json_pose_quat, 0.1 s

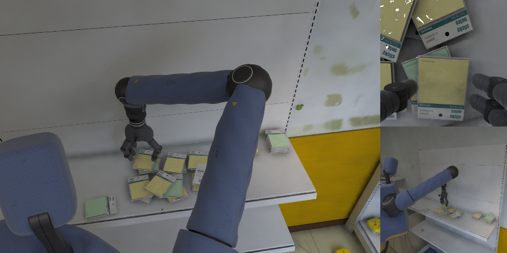R 667 180 65, 0 -1 -100, -15 99 -1, 70, tips 0 -47 177, 15 46 178, -15 46 178. Base. Camera -138 -337 1082, 69 27 -67, 35 -94 -1
{"arm": {"position": [0.667, 0.180, 0.065], "rotation": [0.001, 0.077, -0.997, 0.004], "gripper": 0.070, "thumb": [0.000, -0.047, 0.177], "index": [0.015, 0.046, 0.178], "middle": [-0.015, 0.046, 0.178]}, "base": [0.000, 0.000, 0.000]}

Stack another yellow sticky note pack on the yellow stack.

{"arm": {"position": [0.666, 0.181, 0.054], "rotation": [0.000, 0.077, -0.997, 0.003], "gripper": 0.067, "thumb": [0.000, -0.045, 0.177], "index": [0.015, 0.045, 0.178], "middle": [-0.015, 0.045, 0.178]}}
